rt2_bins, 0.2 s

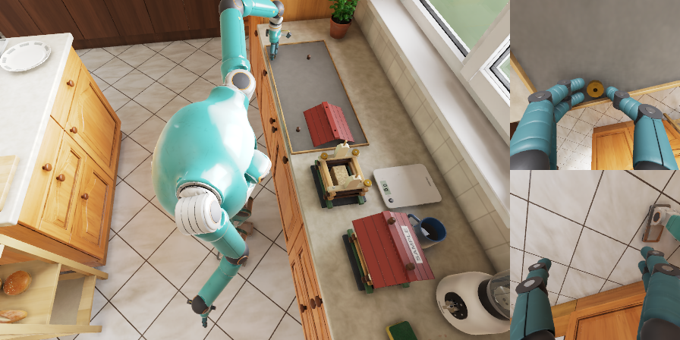R 2 -435 414, 1 0 -100, 0 100 0, 126, tips 0 -75 146, 12 74 147, -12 74 147. L 104 766 927, 0 0 -100, -1 -100 0, 31, tips 0 24 146, 12 -23 147, -12 -24 147. Base. Camera 234 -480 1866, -9 49 -86, 98 18 0

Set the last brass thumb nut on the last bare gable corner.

0 128 128 128 128 128 128 0 128 128 128 128 128 128 128 128 128 128 128 126 128 128 128 192 128 128 128 128 128 128 128 128 128 128 128 128
